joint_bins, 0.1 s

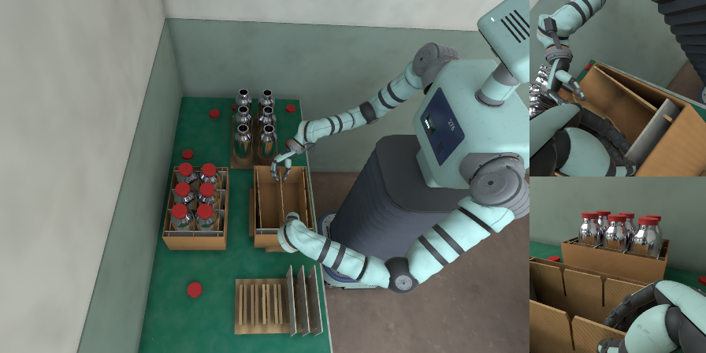R joints 19 13 -21 91 49 -55 51, 501 -46 117, 0 66 -75, 100 0 0, 8, tips 13 29 105, 20 49 105, 5 50 105. L joints 40 34 -33 75 110 -93 -46, 481 164 124, 2 0 -100, 13 99 0, 3, tips 13 -32 105, 20 -48 105, 6 -46 105. Torso joints 305. Base. Camera 640 567 1086, -7 -54 -84, -100 3 6

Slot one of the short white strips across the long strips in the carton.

128 128 128 128 128 128 128 26 128 128 128 128 128 128 128 128 128 128 128 128 128 128 128 128 17 128 128 128 128 127 128 128 128 128 128 128 128 128
